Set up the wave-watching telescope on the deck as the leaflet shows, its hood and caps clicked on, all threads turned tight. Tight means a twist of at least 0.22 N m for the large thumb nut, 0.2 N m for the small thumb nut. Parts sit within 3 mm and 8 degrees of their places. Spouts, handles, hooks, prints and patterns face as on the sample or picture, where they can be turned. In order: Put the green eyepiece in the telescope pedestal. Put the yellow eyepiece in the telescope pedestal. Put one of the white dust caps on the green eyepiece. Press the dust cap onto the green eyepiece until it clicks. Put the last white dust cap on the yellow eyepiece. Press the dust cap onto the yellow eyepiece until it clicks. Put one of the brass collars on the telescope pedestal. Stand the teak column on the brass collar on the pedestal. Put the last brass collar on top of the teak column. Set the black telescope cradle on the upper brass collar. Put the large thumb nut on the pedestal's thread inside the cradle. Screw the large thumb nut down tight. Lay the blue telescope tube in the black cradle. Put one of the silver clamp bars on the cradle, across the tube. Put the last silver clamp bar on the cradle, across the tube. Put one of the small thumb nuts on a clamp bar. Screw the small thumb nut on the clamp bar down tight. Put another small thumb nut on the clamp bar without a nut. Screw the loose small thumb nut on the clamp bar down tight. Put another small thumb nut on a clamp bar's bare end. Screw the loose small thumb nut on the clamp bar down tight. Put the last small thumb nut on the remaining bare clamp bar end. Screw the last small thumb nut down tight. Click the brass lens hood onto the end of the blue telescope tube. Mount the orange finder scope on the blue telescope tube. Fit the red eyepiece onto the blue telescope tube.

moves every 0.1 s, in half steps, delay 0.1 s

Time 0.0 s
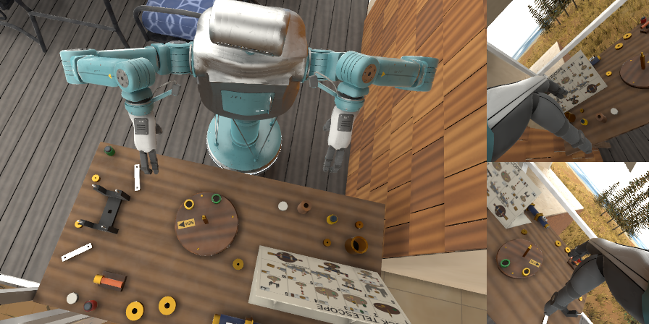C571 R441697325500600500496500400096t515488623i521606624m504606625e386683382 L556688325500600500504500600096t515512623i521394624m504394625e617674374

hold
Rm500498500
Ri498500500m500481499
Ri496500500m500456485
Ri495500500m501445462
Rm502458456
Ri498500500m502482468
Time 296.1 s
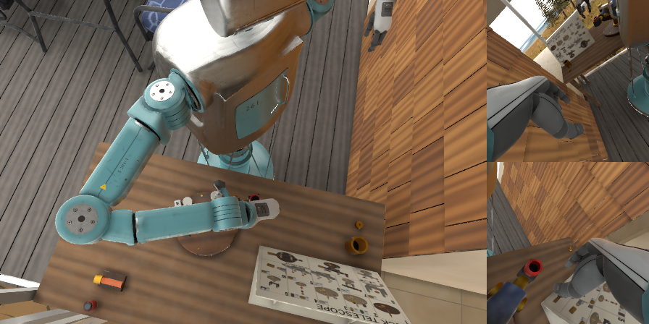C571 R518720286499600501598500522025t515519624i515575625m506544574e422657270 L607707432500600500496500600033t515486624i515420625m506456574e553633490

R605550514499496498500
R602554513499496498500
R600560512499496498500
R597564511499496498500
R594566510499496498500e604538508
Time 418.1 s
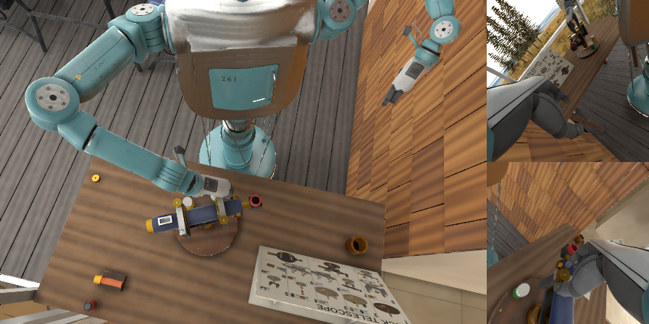C571 R483725302500600500600500493023t515520624i515573625m506544574e401644327 L616707378500600500556500583033t515486624i515420625m506456574e607632457

R499500498500460500500e498554495
R501498497500430500500
R500500500500406500500t500506500i500495500
R503500501500394500500t500511500i500490500e570534464
R501500502500402500500t500505499i500496499
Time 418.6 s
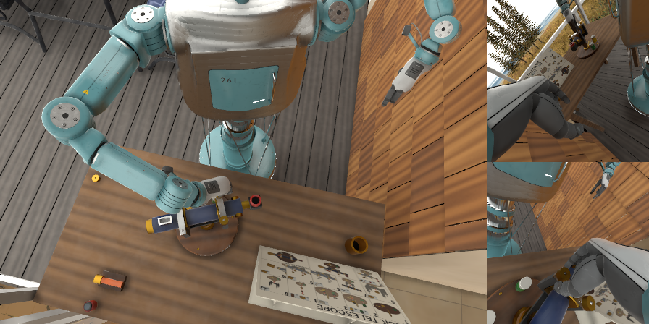C571 R482725302500600500588500547019t515523625i515571625m506544574e403657324 L616707378500600500556500583033t515486624i515420625m506456574e606633457

R500500500500420500500t500501500i500499500
Rt499503499i500497499
R500500500499510503500t500510498i501490498m500500498
R498502501499558503500t501516496i502485496m500500497e453484517
R498500501498592501500t501512497i501489497m500500497
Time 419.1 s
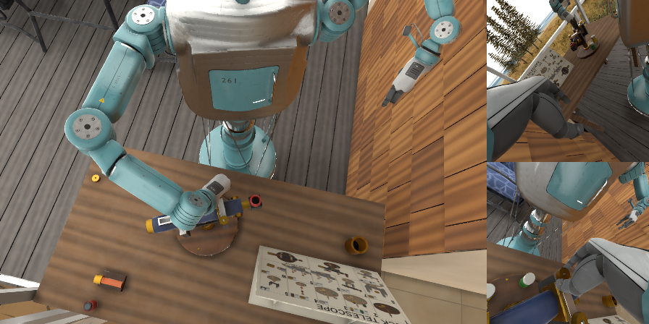C571 R483725302500600500568500574012t515528624i516565625m506544573e414661320 L616707378500600500556500583033t515486624i515420625m506456574e606633457

R498500501500604500500t502510498i501492498m500500497e424468536
R498500501499602498500t502511497i501490497m500500497
R499500498499594498500t503513497i502488497m500500497e465446525
R500500500499576498500t503514496i502486496m500500497e490432516 Le500498500
R500500500499560498500t502516495i502484495m500500497
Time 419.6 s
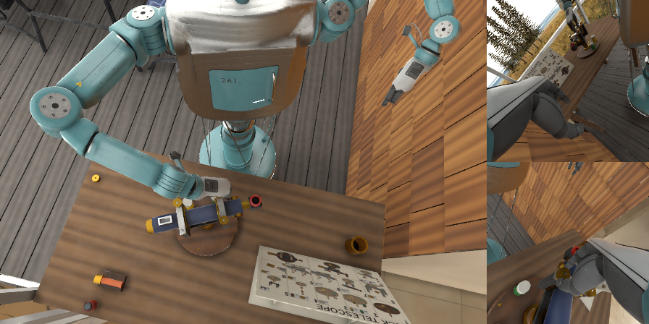C571 R483725302499600500600501498011t515529624i516565625m506544568e399652327 L616707378500600500556500583033t515486624i515420625m506456574e606633457

R498500501500550500500t502513496i502487496m500500497
R499500503502548499500t501508498i500492498m500500497e508470503
R499500503502550499500t501506499i500493499m500500497
R499502503502560499500t502508498i501491498m500501498
R500500500500572500500t503510498i502489497
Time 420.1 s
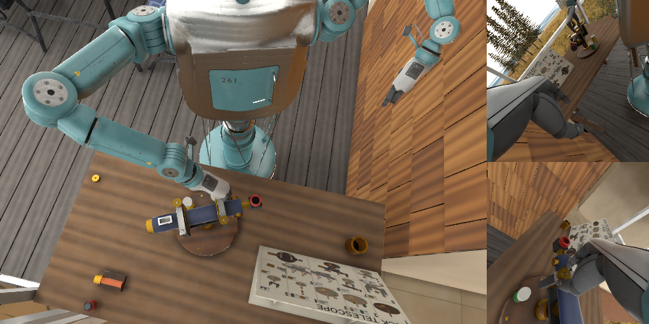C571 R483725302500600500589500455011t514529624i515566625m506544564e400641328 L616707378500600500556500583033t515486624i515420625m506456574e607633457

R500500500500580500500t503512497i502486496
R500500500500594500500t503513496i502485495e531540477
R500500500500608500500t503515496i503483495
R500500500498616501500e583530456
R500500500498618501500e597528457
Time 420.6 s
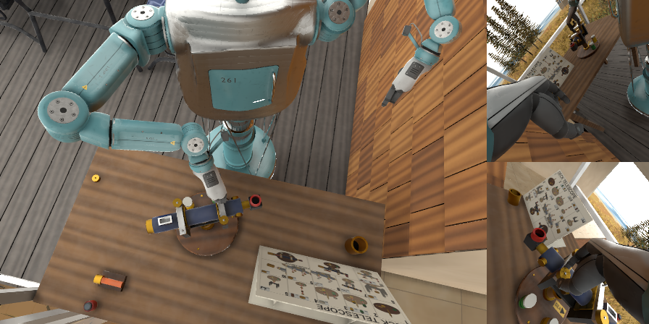C571 R483725302500600500529500404011t515529624i516565625m506545563e404652325 L616707378500600500556500583033t515486624i515420625m506456574e607633457

R500500500500618500500i502484495
R501500502501618502500e603522471
R501500502501618502500e609488479
R501500502501612502500t502512497i501489497e600466488
R501498502501594502500t500503499i500497499e575480495
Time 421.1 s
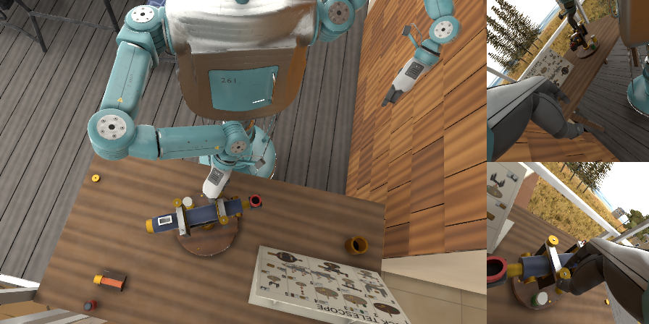C571 R483725302501600499433500426011t515528624i516564625m506545563e428656316 L616707378500600500556500583033t515486624i515420625m506456574e606633457

R501498502501570502500t500499500i500501500
R501500502503538501500t501498500i501501500
R501500502503514501500t501498500i501501500
Rt501498500i500502500
Rt500494500i499506500m500499502
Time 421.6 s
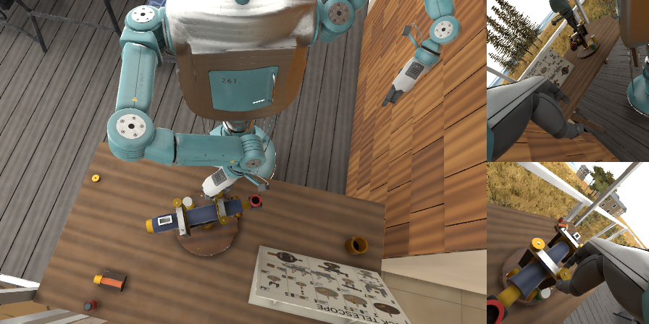C571 R483725302500600500409500459015t515526624i517567625m506545563e439654316 L616707378500600500556500583033t515486624i515420625m506456574e606633457

Rt500495500i499507500m500499505
Ri499504500m500500506
Rm500500506
R500500500500490500500m500500506
R500500500500476500500t501500500m500499505
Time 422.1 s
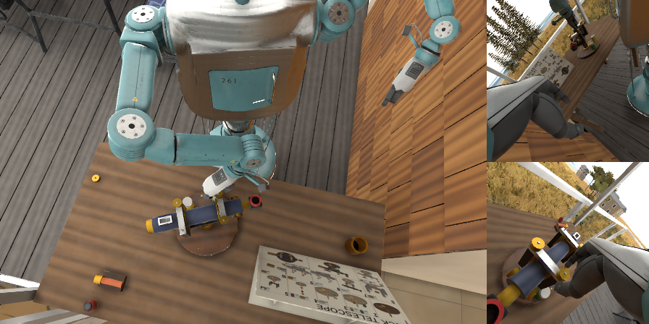C571 R483725302500600500409500459023t514521624i515573625m506544569e439654316 L616707378500600500556500583033t515486624i515420625m506456574e606633457

R498500501500450500500m500500502
R497500499500420500500m500500501e460470505
R500500500500402500500
R500500500500396500500
R500500500500396500500e418472517
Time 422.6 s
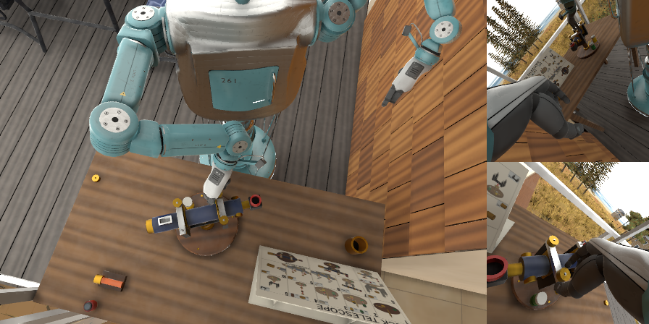C571 R483725302500600500442500419023t515521624i515573625m506544574e431649317 L616707378500600500556500583033t515486624i515420625m506456574e606633457

R498500501500396500500
R498500501500396500500e411476531
R500500500502396499500
R500500500502396499500
R500500500502396499500e432490535
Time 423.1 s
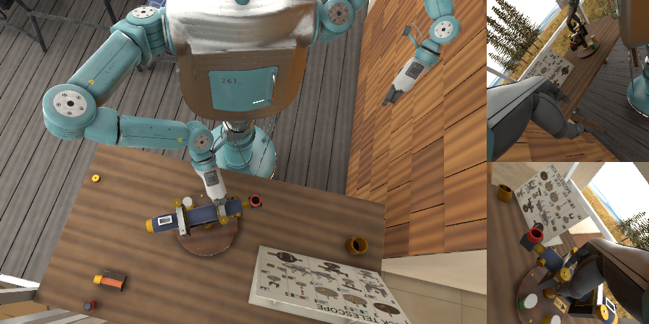C571 R483725302500600500539500408023t515521624i515573625m506544574e410643323 L616707378500600500556500583033t515486624i515420625m506456574e606633457

R499500498500414500500
R501500497499442498500
R502502499502464499500
R502500499502470499500
R500498500500470500500e529458500
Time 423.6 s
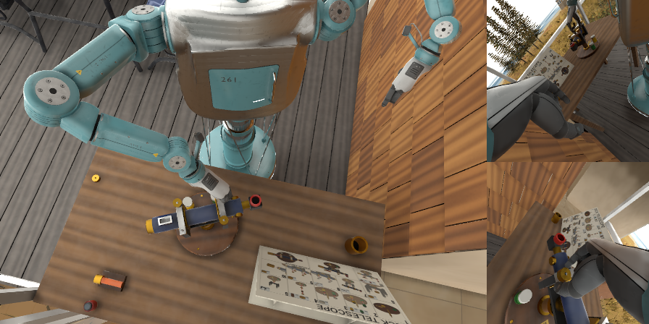C571 R483725302500600500584500445023t515521624i515573625m506544574e402639328 L616707378500600500556500583033t515486624i515420625m506456574e607632457

R500500500500470500500
R498500501500472500500e541454499
R498498496500474500500e523476498
R501500497500476500500e498510496
R502502499500476500500e472540497
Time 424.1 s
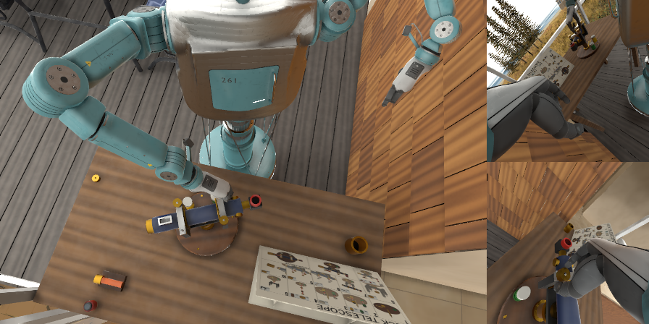C571 R483725302500600500595500468023t515521624i515573625m506544574e410629328 L616707378500600500556500583033t515486624i515420625m506456574e606633457

R501500502500476500500
R499500503500476500500
R498500501500476500500e463564501
R500500500500476500500
R499500498500476500500
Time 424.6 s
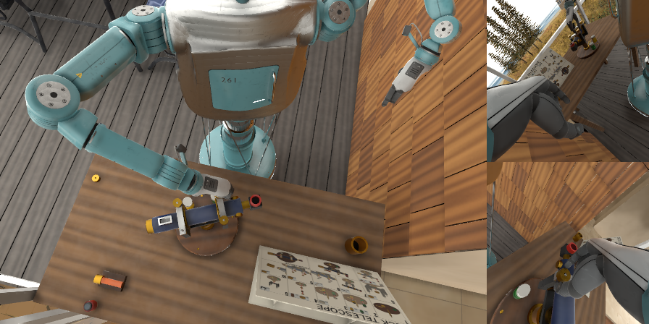C571 R483725302500600500599500488023t515521624i515573625m506544574e402642327 L616707378500600500556500583033t515486624i515420625m506456574e607633457

R500502500500476500500e490542498
R500500500500456500500 Le496506502
R498500501500426500500i500499500e520564482
R501496497500404500500t500506500i500494500
R501506502500396500500t500507500i500492500
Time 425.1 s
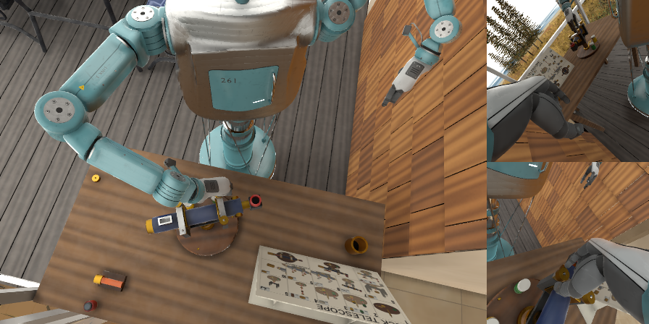C571 R482725302500600500595500531022t515521624i515573625m506544574e401654326 L616707378500600500556500583033t515486624i515420625m506456574e606633457

R502500499500404500500t500505499i500495499e577520466
R500500500500420500500t500501500i500498500
R500498500500464500500t500499500i500498500
R501500502500516500500t500505499i501493499m500500499
R498500501499564503500t501512497i502487496m500500497e449486518
